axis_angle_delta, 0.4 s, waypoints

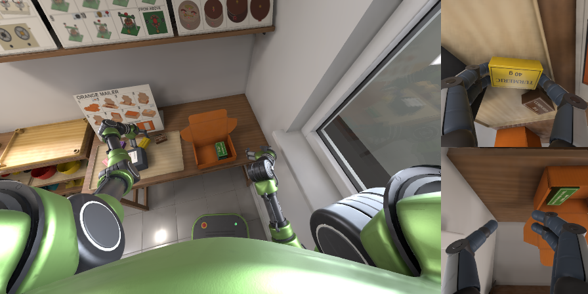R 465 -197 993, 70 13 -70, -26 96 -8, 55, tips 0 -37 145, 12 35 146, -12 35 147. L 621 482 846, -7 -20 -98, 94 -34 0, 72, tips 0 45 146, 12 -44 147, -12 -44 147. Base. Head -2 60. Camera 100 -1 1665, 50 -2 -87, -3 -100 0

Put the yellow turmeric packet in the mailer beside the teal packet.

right position: 0.0 0.0 0.0; rotation: 0.97 -0.25 -0.03 0.1; gripper: 5.5; thumb: 0.0 0.0 0.0; index: 0.0 0.0 0.0; middle: 0.0 0.0 0.0
left position: 0.1 0.9 2.6; rotation: 0.59 0.28 -0.76 0.1; gripper: 5.4; thumb: 0.0 -3.1 -0.7; index: 0.0 2.6 -0.4; middle: 0.0 2.6 -0.4
base: 0.0 0.0 0.0
head: -0.2 -0.2
